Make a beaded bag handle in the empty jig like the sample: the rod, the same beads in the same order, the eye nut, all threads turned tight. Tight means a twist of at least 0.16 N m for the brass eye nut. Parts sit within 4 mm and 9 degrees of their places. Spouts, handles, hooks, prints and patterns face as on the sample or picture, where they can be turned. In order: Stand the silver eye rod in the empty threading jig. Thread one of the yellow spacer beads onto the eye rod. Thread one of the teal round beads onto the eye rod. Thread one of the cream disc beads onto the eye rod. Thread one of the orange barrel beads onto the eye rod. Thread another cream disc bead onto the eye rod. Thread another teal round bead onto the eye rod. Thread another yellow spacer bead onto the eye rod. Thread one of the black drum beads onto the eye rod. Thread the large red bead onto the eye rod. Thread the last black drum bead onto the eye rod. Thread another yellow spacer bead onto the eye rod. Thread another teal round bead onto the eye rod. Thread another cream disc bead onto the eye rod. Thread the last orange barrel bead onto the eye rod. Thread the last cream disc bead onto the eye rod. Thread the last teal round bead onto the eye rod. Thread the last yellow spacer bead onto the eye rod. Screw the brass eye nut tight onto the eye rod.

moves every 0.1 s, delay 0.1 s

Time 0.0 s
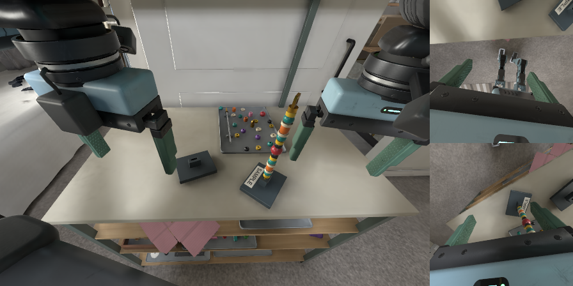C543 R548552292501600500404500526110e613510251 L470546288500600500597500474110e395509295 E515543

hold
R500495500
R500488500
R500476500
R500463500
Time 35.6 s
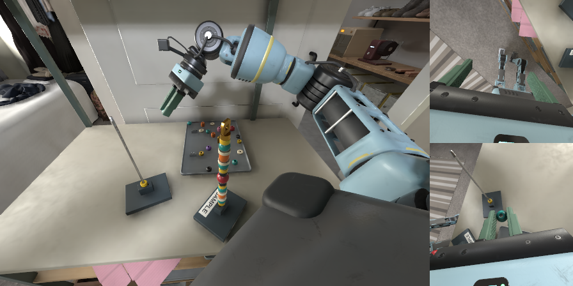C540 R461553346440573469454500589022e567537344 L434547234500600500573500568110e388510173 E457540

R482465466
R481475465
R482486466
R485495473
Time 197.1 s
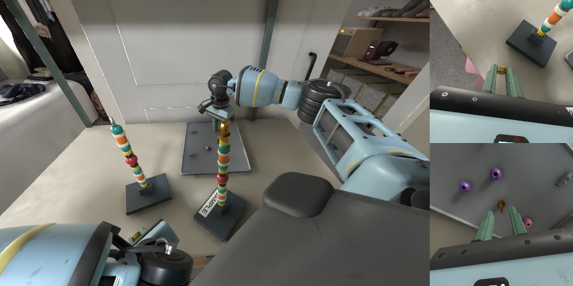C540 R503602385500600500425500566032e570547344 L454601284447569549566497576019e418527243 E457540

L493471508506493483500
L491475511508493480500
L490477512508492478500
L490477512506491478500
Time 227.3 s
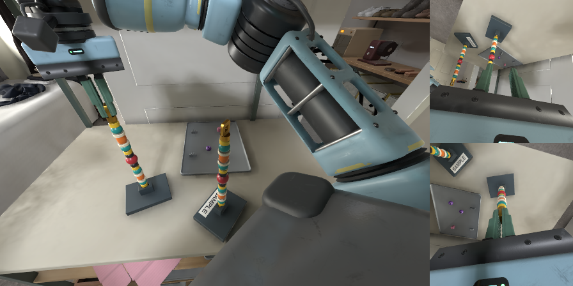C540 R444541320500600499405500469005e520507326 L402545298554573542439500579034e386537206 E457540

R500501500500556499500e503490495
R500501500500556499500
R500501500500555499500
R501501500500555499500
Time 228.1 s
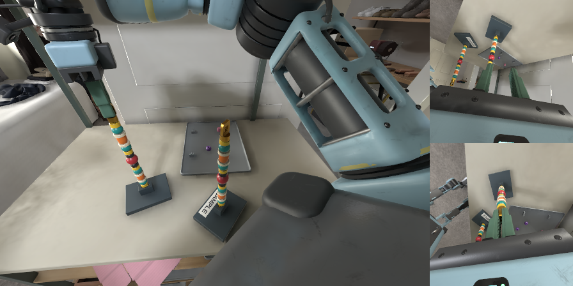C540 R444541320499600500466499594005e522501323 L402545298554573542439500579034e386537206 E457540

R500501500499556499500
R501501500499556499500e500489491
R501501499499556499500
R500501499499556498500
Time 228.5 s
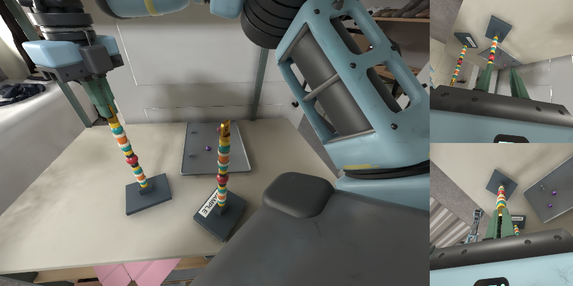C540 R444541320499600501547500588005e522496320 L402545298554573542439500579034e386537206 E457540

R500501499499556498500
R501501499499556499500e499488488
R501501499499557499500
R501501499498557499500
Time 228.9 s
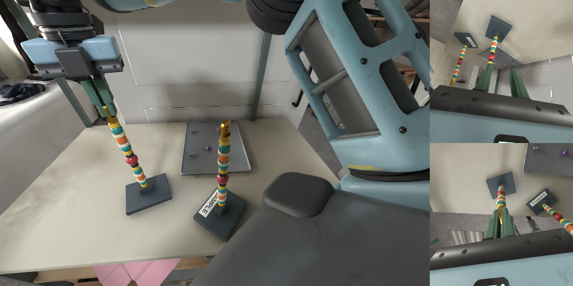C540 R445541320499600501597500525005e522492315 L402544298554573542439500579034e386537206 E457540

R500501499498555499500
R500501499498553499500e498500499
R500501499498551499500
R500501499498551500500e499502502
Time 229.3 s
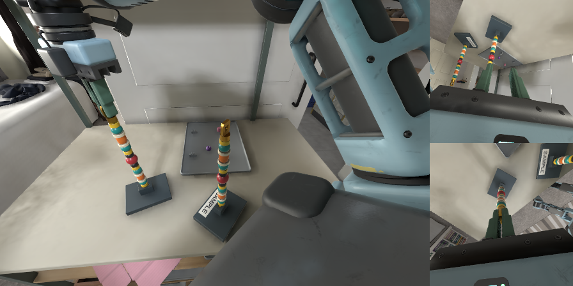C540 R445541320500600501585501448005e522489312 L402544298554573542439500579034e386537206 E457540

R500501499499552500500
R500501499499554500500
R499501499499545500500
R499501499499524500500
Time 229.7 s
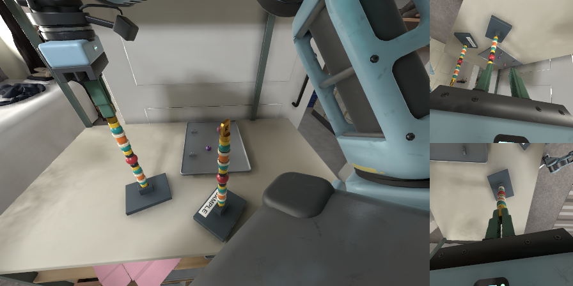C540 R445541320500600501525501403005e522487310 L402544298554573542439500579034e386536206 E457540

hold
R500501500
hold
R500501500499500500528
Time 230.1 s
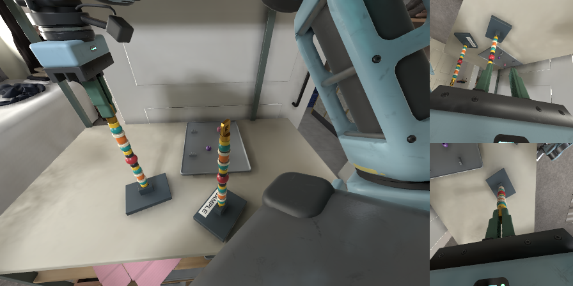C540 R445541319500600501512501401005e521486308 L402544298554573542439500579034e386536206 E457540

hold
R499501500499499500500
hold
R500500500500489500500e502507510
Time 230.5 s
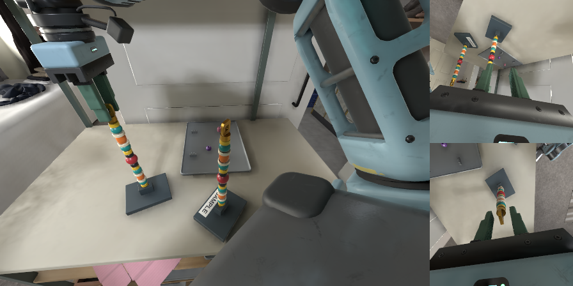C540 R445541319501600500513500401033e521486308 L402544298554573542439500579034e386536206 E457540

R500500500500468501500e503520526
R500500501500451501500e502526530
R500500502500445501500
R500499500500445500500
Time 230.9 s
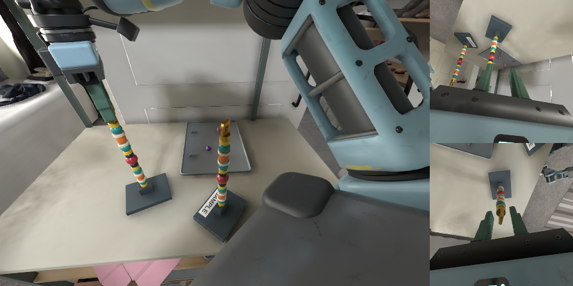C540 R444542319500600500560500420033e522493316 L402544298554573542439500579034e386537205 E457540

R500499499500445500500
R500500500500445501500
R500501501500444501500
R500500501500444500500
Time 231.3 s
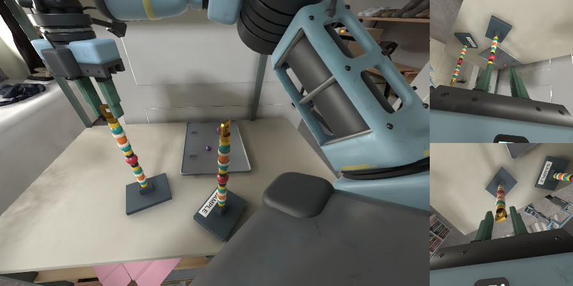C540 R445541320500600500599500489033e522499321 L402544298554573542439500579034e386537206 E457540

R500500500500444500500
R500500499500445501500
R500500500500446501500e500503502
R500500500500447500500
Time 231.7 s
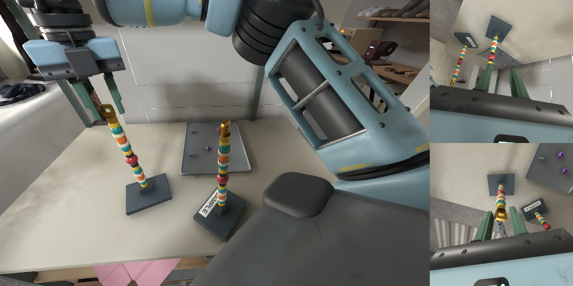C540 R445541319500600500576500565033e521504324 L402544298554573542439500579034e386537206 E457540

R500500500501446500500
R500501500500445501500
R500500500500444501500e499506504
R500500500500444500500
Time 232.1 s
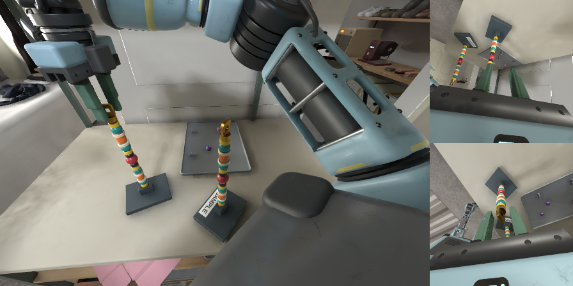C540 R445541320499600500495500600033e520506326 L402544298554573542439500579034e386536206 E457540

R500500499500444500500
R499501500500445500500
R499500501500445500500
R500500500500444500500
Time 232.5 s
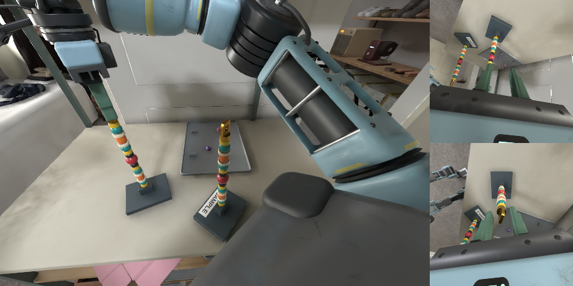C540 R444541320500600500431500572033e519509327 L402544298554573542439500579034e386537206 E457540

R500500499500444501500e499504502
R501500500500444500500
R500499500500444500500
R500500500500445500500
